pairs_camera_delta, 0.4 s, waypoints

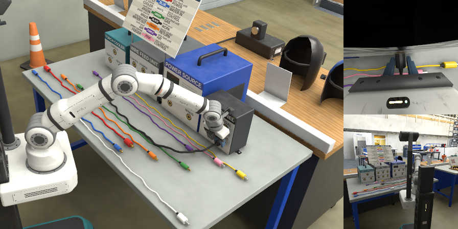R 211 121 1734, 22 61 76, 66 49 -58, 32. Base. Camera 1162, 7 -81 -59

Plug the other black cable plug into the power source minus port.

position x=-2 y=-4 z=-6 rotation rx=+0.3 ry=+0.1 rz=-0.2 grip=+6 | base forward=+0 left=+0 turn_left=+0.0
